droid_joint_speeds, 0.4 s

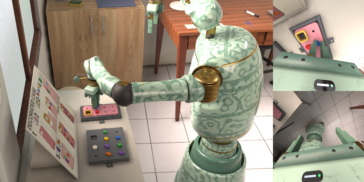R joints 142 42 -87 109 -103 134 -157, 412 -175 321, 0 0 -100, 0 -100 0, 110. L joints 105 31 -96 83 122 -100 74, 593 169 38, 0 0 -100, -15 -99 0, 14. Torso joints 204. Base. Camera 97 1378 984, 20 -81 -55, -97 -26 3

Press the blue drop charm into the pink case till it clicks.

[0.00, 0.00, 0.00, -0.01, 0.00, 0.00, -0.01, 0.00, -0.02, 0.00, 0.00, 0.00, -0.03, 0.02, -0.01, 1.00, -0.001, 0.000, 0.000, 0.000]
